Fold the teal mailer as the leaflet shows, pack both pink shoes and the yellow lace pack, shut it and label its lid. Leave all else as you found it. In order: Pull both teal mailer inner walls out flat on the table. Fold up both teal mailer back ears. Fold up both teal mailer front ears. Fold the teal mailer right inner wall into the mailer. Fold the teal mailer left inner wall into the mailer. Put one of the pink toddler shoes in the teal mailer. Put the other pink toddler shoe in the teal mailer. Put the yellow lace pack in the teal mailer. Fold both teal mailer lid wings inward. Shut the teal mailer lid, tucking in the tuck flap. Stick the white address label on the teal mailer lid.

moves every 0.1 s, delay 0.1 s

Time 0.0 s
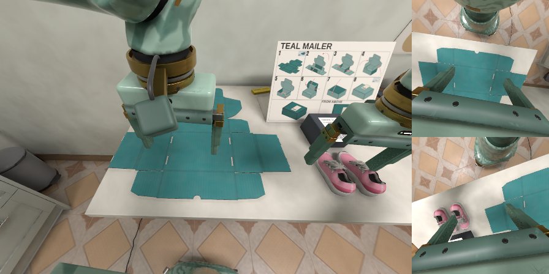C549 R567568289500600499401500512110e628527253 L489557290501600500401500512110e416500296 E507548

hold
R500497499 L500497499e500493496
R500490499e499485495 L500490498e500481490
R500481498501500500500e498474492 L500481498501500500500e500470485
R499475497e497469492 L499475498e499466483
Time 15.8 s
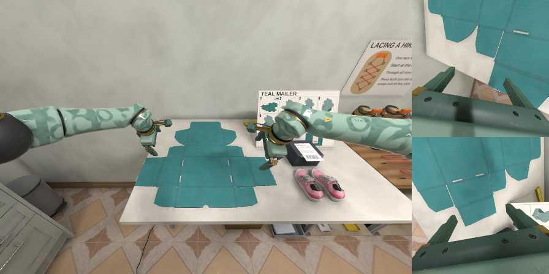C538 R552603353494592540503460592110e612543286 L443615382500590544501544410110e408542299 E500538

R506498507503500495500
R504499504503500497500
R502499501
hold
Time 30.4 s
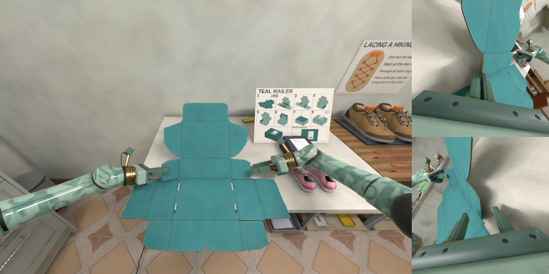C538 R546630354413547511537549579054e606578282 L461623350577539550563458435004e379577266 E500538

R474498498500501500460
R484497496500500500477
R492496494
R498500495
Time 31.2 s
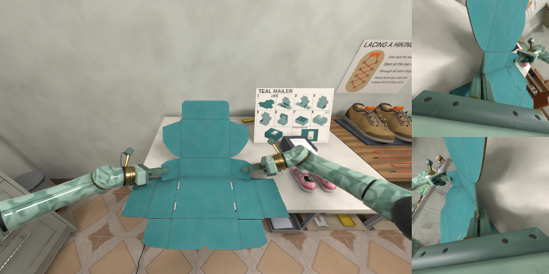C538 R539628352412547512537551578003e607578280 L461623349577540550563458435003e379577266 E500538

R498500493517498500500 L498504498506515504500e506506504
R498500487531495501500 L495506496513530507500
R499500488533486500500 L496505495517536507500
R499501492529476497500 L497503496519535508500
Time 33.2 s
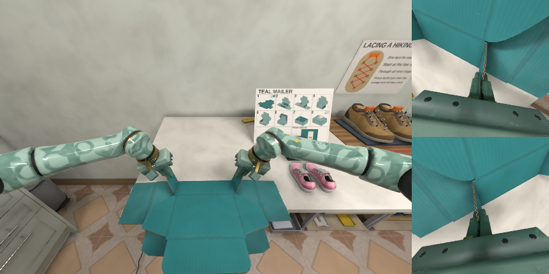C538 R531625341472595517405470509002e604560291 L466623341528594517405530490003e392559289 E500538

R503504502488504513500 L497506499488497488500
R508505503477511524500 L492506501477490476500
R510506503472517527500 L490507503473483472500
R509506503472522525500 L491507503473479474500
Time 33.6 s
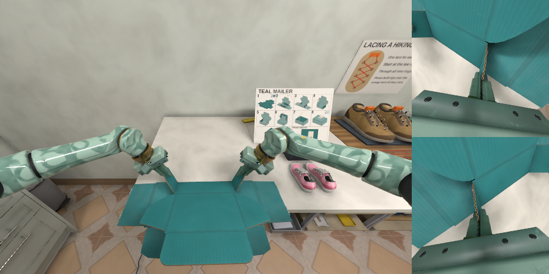C538 R534626342447585498419450532003e607566287 L462623341553585499419549467003e390565285 E500538

R507506502472526523500 L493506503473475476500
R506505501472528522500 L495505503473473478500
R504504501473531517500 L497503502473469483500
R502503499474534511500 L498502501473465489500
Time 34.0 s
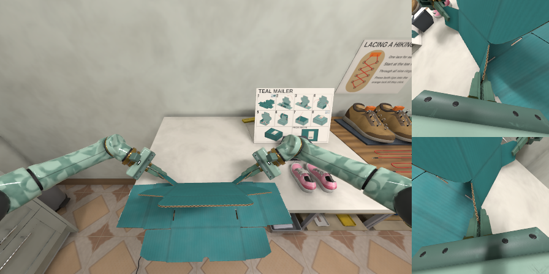C538 R538628343422562495457453577003e608575281 L458626342578563494456547424003e389574280 E500538

R500503496474536506500 L500501498474463494500
R498503493474536503500e519500480 L502502495474463497500
R496503493475537500500 L504502493475463499500
R495503492476536497500 L506502492476464502500
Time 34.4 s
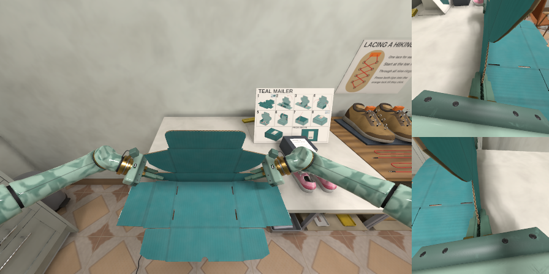C538 R539629341421560514507486599002e616575273 L457627341579560514506515401003e381574271 E500538

R494503492480532492500 L507501492480468507500
R494502492485526487500 L508500492484473512500
R493501492487524485500e498485511 L508501490486475514500
R491501491488527485500 L510501488486474515500e507492514
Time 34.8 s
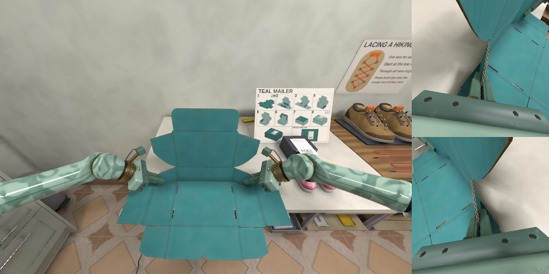C538 R538629338441576528548505587003e619568273 L458627338558576529549496413003e378567271 E500538

R490500490488530485500 L512500488487471514500e513496519
R487500490492535489500 L516499490491465511500
R484499492497539494500 L518499491496461507500
R484499493500537497500 L518499492499463503500
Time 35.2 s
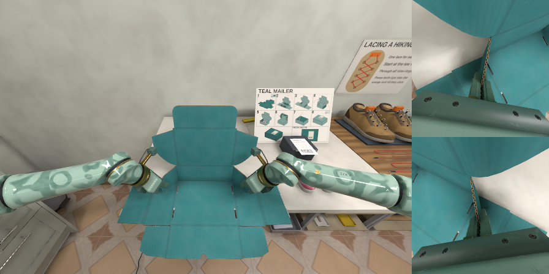C538 R534629334473587540586503550003e613569280 L463627334526587541586498450003e384568279 E500538

R484499493500532499500e472489529 L517499492500468501500e526496526
R487500493500527499500e468462538 L514500492500473501500e530470535
R493499497501517499500e477464528 L508499496500483501500e522469527
Re490484510 Le509485511
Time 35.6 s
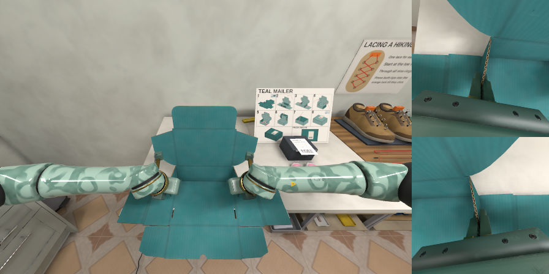C538 R529629332493587548599501513002e601560292 L468627331507587548599499487002e395561290 E500538

R501499500500501500500
R501499500 L500498499
L500499499500499500500
hold
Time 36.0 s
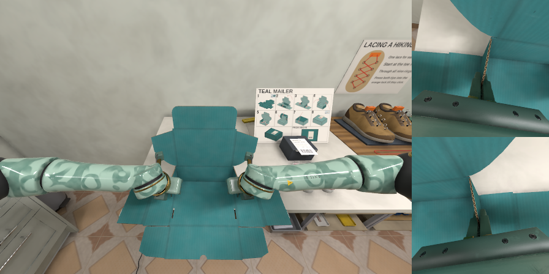C538 R529629332493588548599501512002e601560293 L468627331507587548599499487002e396560291 E500538

hold
R501500500 L500499500
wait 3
R509500502502485502518 L492501501501515497518
R517499502503469504500 L484502503503531495500
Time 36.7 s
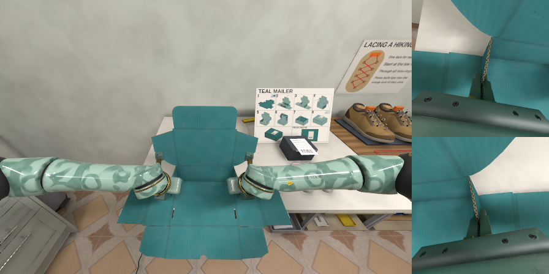C538 R529630332491588548599502515002e604560290 L468627331508587548599499485003e393560289 E500538

R520498500504463505500 L480501501504537494500
R521497498504463505500 L478501500504537493500e465488467
R523496497506465505500e529483472 L476499498506535493500e472484471
R524495495507468506500e524480475 L475495497508531494500
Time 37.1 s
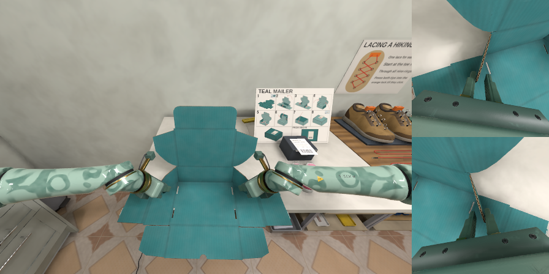C538 R538629332462584539577506563020e620555277 L459628332539583539577494437020e378556275 E500538

R523495495507472506520 L477494496508527495520
R521495498507477505500 L479495499507523495500
R519496501506480505500 L481496501506520495500
R517497507503482506500 L482497506503517493500
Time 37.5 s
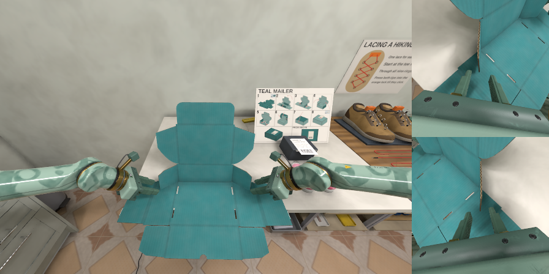C538 R547627331442576529548503588040e626551270 L450626331558576529547497412040e372553267 E500538

R514497519499486511500 L485497519499513489500
R510497530495490516540 L489497531496510485540
R506498535494493518500 L494498535495507482500
R500501534495495519500 L500501535495505481500
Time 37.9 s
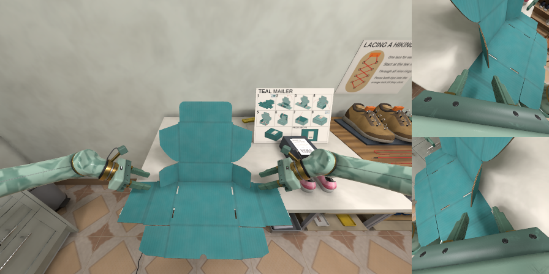C538 R553626340425565514530513595080e621561274 L444625340575565515529488405080e377561272 E500538

R494505532496497520500 L506506533496503480500
R491507526497499518500 L509507527497501483500
R494505514 L506505514499500491500
R498502504500501502500
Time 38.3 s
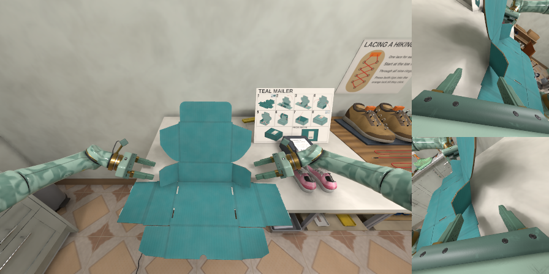C538 R550628352410543508520526594080e608572283 L447627352590543508520474406080e391572282 E500538

hold
R501500499500500500500
L499501501500500500500
R500500500
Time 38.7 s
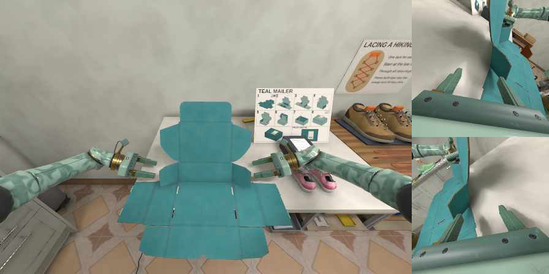C538 R551628353410542508521526594080e607572284 L447627352590543508521475405080e391572283 E500538

L500499499
hold
hold
R485501501499499505500 L513502506498503495500
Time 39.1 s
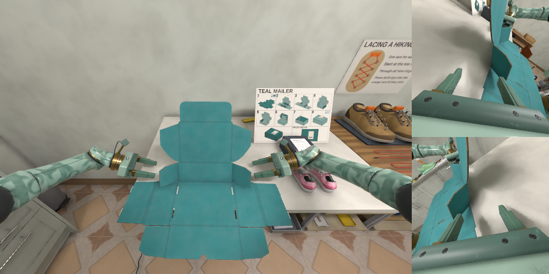C538 R550628353410543508521526594080e607572284 L447627352590543508520475405080e391572283 E500538

R471501502497497510500 L527503511497505490500
R464502502498496511500 L536502507498505489500
R464499499500497510500 L537499500500504490500
R464496494501496509500 L537497494501504491500
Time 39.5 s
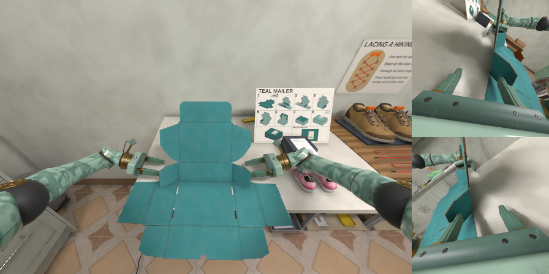C538 R539628353405531503513530594080e597578287 L458628355595531501511470405080e406578289 E500538

R465496494501496507500 L537496493501505493500
R464497495501495506500 L537497494500505493500
R467497494500495506500 L535498494500505494500
R479497496 L523498495
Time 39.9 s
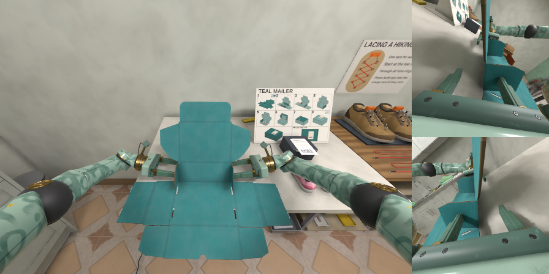C538 R524627351402520497503530595080e589582290 L473627352598520494501469405080e415582292 E500538

R492498498
hold
R500500500500500500460 L500499500500500500460
R500500500500500500460 L500499500500500500460
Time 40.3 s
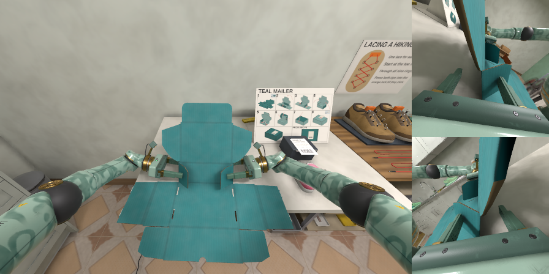C538 R520627350402518496501530595080e588582291 L477627352598518493498470405080e415582292 E500538

R500500500501500500460 L500499500500500500460
R500500500501500500460 L500500500500500500460
L500500499500500500460
R501502500500501499500
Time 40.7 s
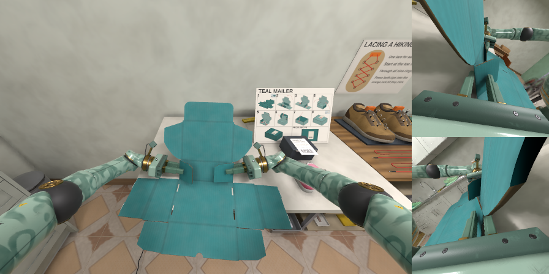C538 R520626351402518495501530595007e588582291 L477626352598518492498469405006e416582293 E500538

hold
hold
R500503500501500499500 L501502502501499501500
R500502501506500499500 L501500502505498501500
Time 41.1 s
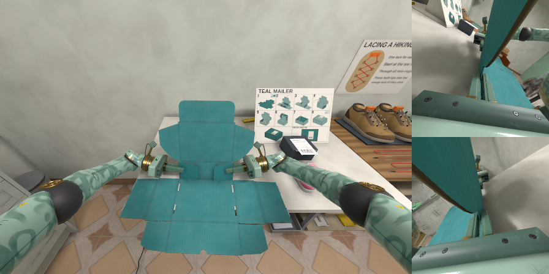C538 R520626350402517495501530595007e588582291 L477626351598518491497470405005e416582293 E500538

R500500503510500499500 L500499503510498501500
R500499504513500499500 L500498504513498501500
R499499503512500499500 L500497503512498500500e488497496
R499499501507500499500 L500498502507498500500
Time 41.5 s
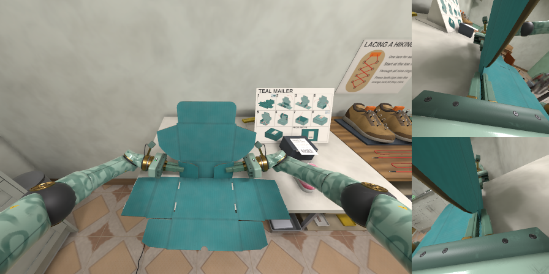C538 R520625351402519497500515599007e589582290 L477625352598519495498485401005e411582291 E500538

hold
R500500500
hold
R500500500500500500540 L500499501500498500540
R501500498500500499540 L499499499500498501540
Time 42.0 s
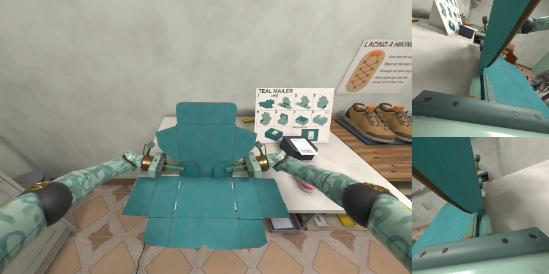C538 R520625352402519497500513599007e589582290 L477625352598519496498487401005e411581291 E500538

R503499497500500499535 L497499497499499501540
R506498496499500499500 L494499495498500501521
R509499495498501498505 L490499495498500502515
R519499495499501495500 L480499496499499504500
